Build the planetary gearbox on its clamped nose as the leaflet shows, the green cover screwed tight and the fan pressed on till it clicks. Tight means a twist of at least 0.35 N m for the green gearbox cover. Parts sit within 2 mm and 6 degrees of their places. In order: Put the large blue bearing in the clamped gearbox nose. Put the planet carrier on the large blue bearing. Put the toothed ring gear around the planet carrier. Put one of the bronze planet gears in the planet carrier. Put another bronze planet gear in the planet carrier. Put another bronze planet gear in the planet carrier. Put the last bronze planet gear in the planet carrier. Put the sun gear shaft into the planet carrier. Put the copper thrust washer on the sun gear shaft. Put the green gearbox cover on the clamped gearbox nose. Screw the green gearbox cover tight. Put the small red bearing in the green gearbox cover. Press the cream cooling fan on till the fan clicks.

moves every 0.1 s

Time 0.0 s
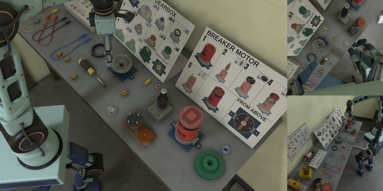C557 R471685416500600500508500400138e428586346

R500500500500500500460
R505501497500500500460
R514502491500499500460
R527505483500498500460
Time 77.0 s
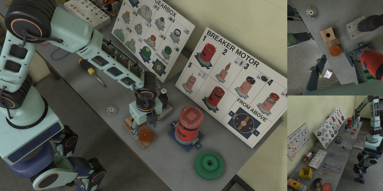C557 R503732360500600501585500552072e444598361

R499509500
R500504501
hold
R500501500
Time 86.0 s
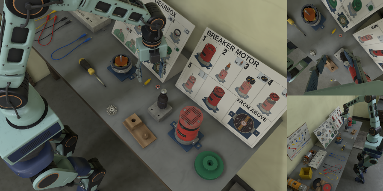C557 R510707403499600500597501524072e438595377

R532494457500509499500
R532494455500508499500
R532494456499508499500
R533494456499509500500
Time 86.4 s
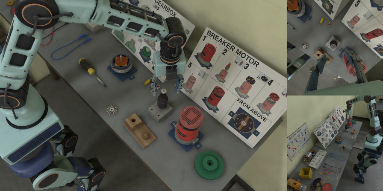C557 R524704384500600500599500511072e445598372

R533494457500508500500
R532495456500508499500
R531496457499508499500
R533496455499509499500
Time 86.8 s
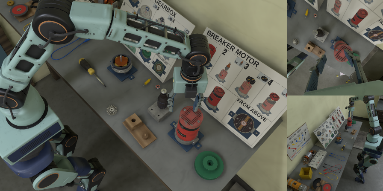C557 R538701365500600500600500499072e455605366

R533500455500509500500
R532505457500508500500
R531512459499508499500
R529518462499508499500
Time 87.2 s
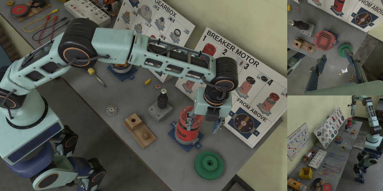C557 R552703345499600500599501486072e467619358

R524525467500506499500
R520531474500505499500
R516536480499504499500
R512540486499502499500
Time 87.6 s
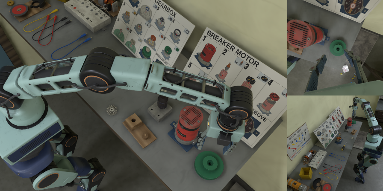C557 R561716333499600500597501477072e477635352

R507542491500501499500
R504539495500501499500
R502529499
R501519500
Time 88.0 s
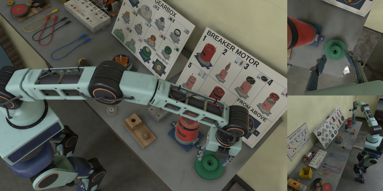C557 R563733330499600500597501476072e480644350

R500509500
R500504500
R500502501
hold
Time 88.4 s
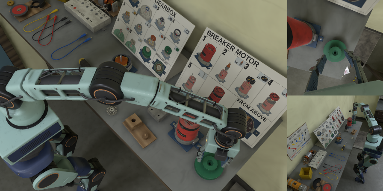C557 R563736331500600500597500476072e480645350

R500500500
hold
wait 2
R500506500
R501511500
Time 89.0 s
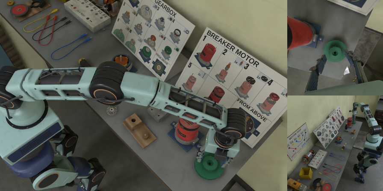C557 R563736331500600500597500476072e480645350

R501513500
R500511500
R499507500
R500504500
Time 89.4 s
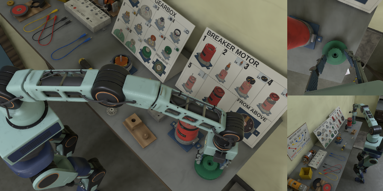C557 R563741331500600500597500476072e481647350

R501502500
hold
hold
R500501500500499500460
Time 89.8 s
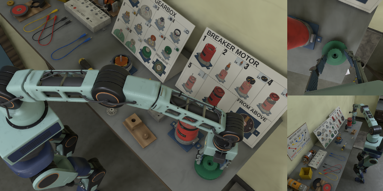C557 R563742331500600500597500476072e481648350

R500501500500499500460
R500500500500500500460
R499500500500500500460
R500500500500500500460
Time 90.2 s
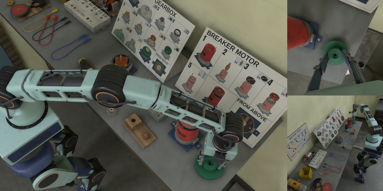C557 R563742331500600500597500477055e481648350

R500500500500500500490
R500500500500500500490
R500500500500500500490
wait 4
R500490500
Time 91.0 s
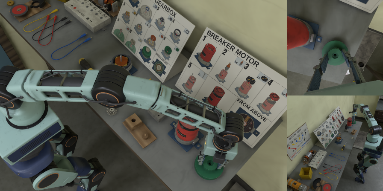C557 R563742331500600500597500477055e481648350

R500479500
R499462501
R498451503
R496446505
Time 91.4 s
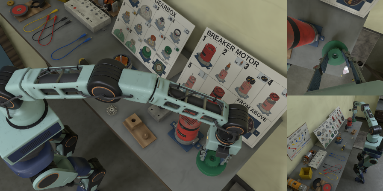C557 R563728331500600500597500477055e479641351

R494446508500499500500
R490449513
R486452518500498501500
R482456524500497501500
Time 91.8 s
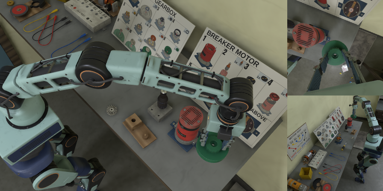C557 R559705336500600500598500479055e473628354

R478461529500497500500
R474468535500497500500
R472476538500496501500
R471484540501496501500
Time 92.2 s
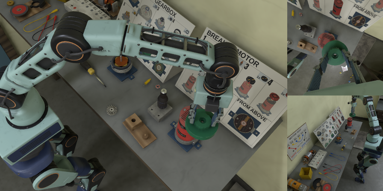C557 R548691351501600499599499484055e461611361

R470490542501496501500
R468495543500496501500
R468498544500495501500
R468499544500495500500
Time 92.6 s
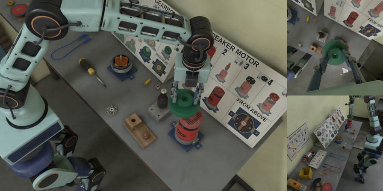C557 R535689370500600500600500490055e449601368

R468499542501496500500
R468499543501496501500
R469500543500495501500
R468500544500495501500
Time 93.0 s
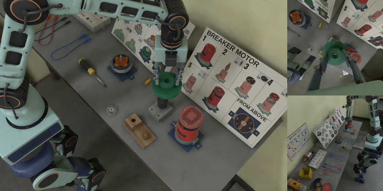C557 R521689389501600500600499497055e438594373

R467499543501496501500
R468499543501496501500
R469500543500495500500
R469500543500495500500
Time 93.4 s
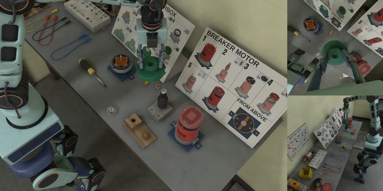C557 R507689408500600500600500504055e429591377

R468500543500496501500
R468502544501496501500
R469505543501495500500
R469508542501495500500
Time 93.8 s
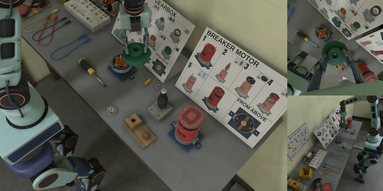C557 R493690427500600500599500511055e424590381

R469512541500496501500
R472517538500496501500
R476522533501496500500
R481528526501497500500
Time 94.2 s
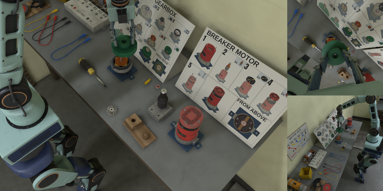C557 R481698443500600500599500517055e425591387

R485533520
R490538514
R496536507501499500500
R498527502
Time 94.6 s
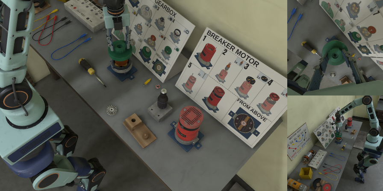C557 R476714450500600500598500519055e431595393

R500517500
R500509500
R500503500
hold
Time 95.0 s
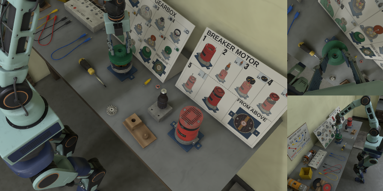C557 R476719450500600500598500519055e433596395

R500500499
hold
R500499500
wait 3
R500504499
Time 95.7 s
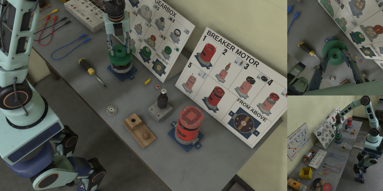C557 R476719450500600500598500519055e433596395

R500509498
R500512498
R500513499
R500513499
